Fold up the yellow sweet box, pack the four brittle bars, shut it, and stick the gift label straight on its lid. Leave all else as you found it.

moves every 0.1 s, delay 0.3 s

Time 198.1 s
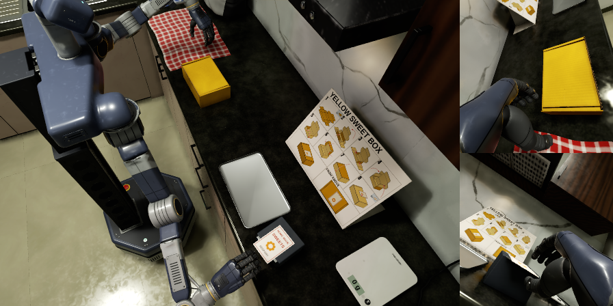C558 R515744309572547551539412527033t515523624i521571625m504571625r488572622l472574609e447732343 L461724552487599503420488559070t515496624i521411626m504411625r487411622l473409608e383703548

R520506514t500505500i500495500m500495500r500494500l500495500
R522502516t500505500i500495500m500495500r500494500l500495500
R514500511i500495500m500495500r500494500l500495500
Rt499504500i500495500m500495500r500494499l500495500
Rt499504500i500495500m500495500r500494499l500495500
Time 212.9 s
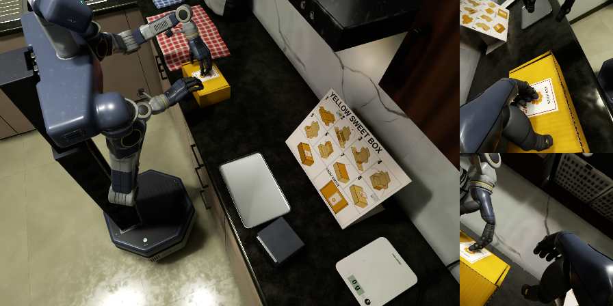C558 R461726470562562548549422539059t515510624i521584625m504584625r488584622l472587610e401747365 L458742525489599505435489575070t515496624i522411625m504410625r487411622l473409608e380720539

hold
L495491503
L492477507m501498502
L493477506m501499501
hold
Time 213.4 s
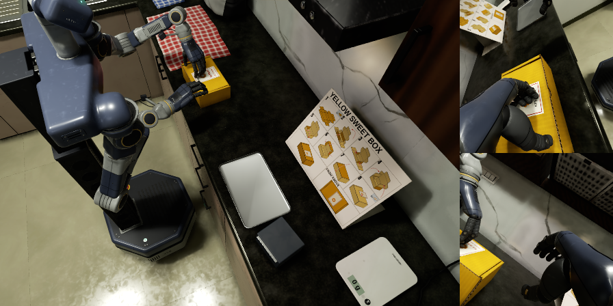C558 R464724463557564550548424543060t515509624i521584625m504584625r488584622l472587610e395744360 L452743522489599506435489575069t515496624i522411625m503412624r487411622l473409608e375723538

L499498499m500501500
hold
hold
hold
hold
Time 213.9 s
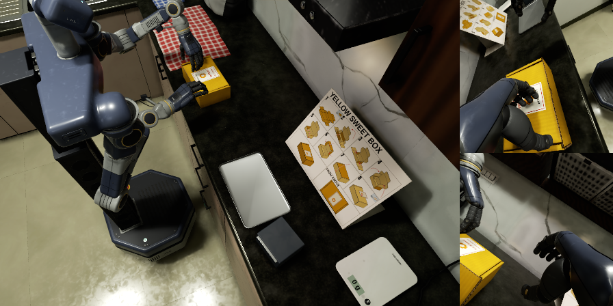C558 R464724463558564550548424543060t515509624i521584625m504584625r488584622l472587610e395744360 L449736524488599506435488575070t515496624i522411625m504410626r487411622l473409608e375720541

R498499499 L500500498
hold
hold
L500499499
hold
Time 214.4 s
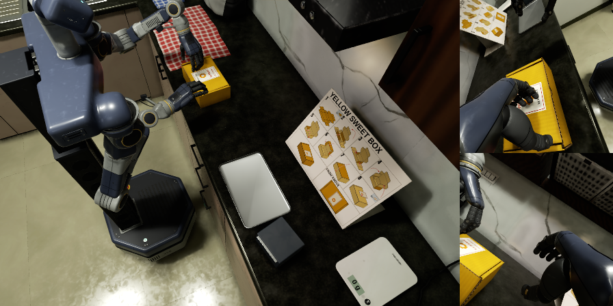C558 R464724464558564550548424543060t515509624i521584625m504584625r488584622l472587610e395744360 L449736524488599506435488575070t515496624i522411625m504411626r487411622l473409608e375720541

R501498499 L498496505499498498500
R504493501500501500500 L494487518497494494500
R506488503499503501500 L490479529494492491500
R507486504499503501500 L489477533493491490500e481498502
R508487504499503501500 L489477533493490490500
R508487503500503501500 L490477533494490490500
R508487502500503500500 L490477532494490490500
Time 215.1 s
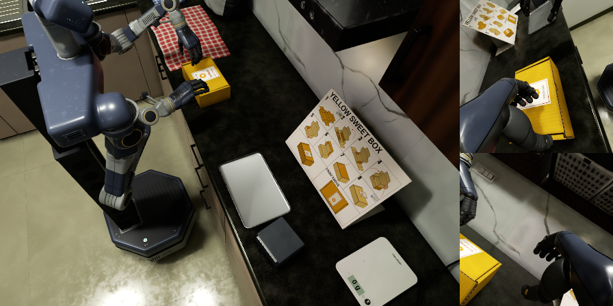C558 R466721464558565549550424542060t515509624i521584625m504584625r488584622l472587610e399747364 L448731531496600500429497571070t515496624i522411625m504411626r487411622l473409608e371720541

R508487503499503500500 L490477532494490490500
R507489502499502501500 L491481527495491492500
R504493501500501501500 L495490514497496496500
hold
hold
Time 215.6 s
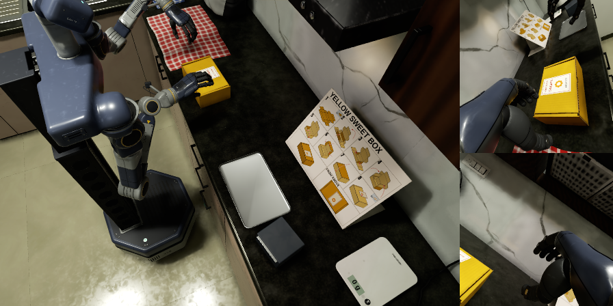C558 R471714467560566545553425540060t515509624i521584625m504584625r488584622l472587610e411752376 L443718549517598489419520555070t515496624i522411625m504411626r487411622l473409608e363719541

hold
hold
hold
hold
hold
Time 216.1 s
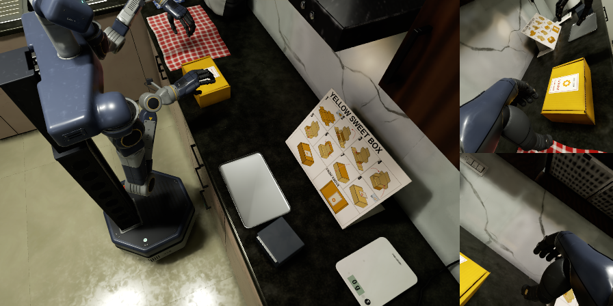C558 R472712467560567544554426540060t515509624i521584625m504584625r488584622l472587610e415752379 L442716553521597487418524551070t515496624i522411625m504411626r487411622l473409608e362719541

hold
hold
R499500498
hold
hold
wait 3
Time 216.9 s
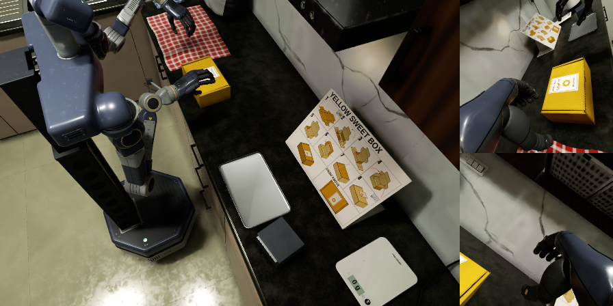C558 R472712467560567544554426540060t515509624i521584625m504584625r488584622l472587610e414752378 L442716553520597487418524552070t515496624i522411625m504411626r487411622l473409608e362719541

hold
hold
hold
hold
hold
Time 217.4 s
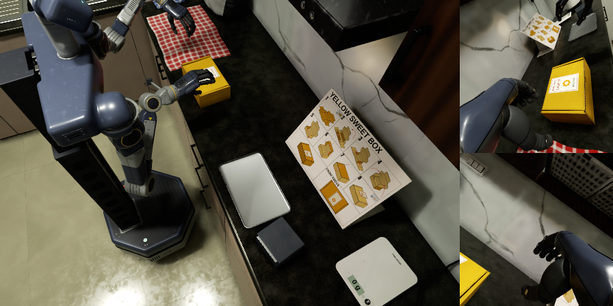C558 R472712467560567544554426540060t515509624i521584625m504584625r488584622l472587610e415752378 L442716553520597487418524552070t515496624i522411625m504411626r487411622l473409608e362719541

done
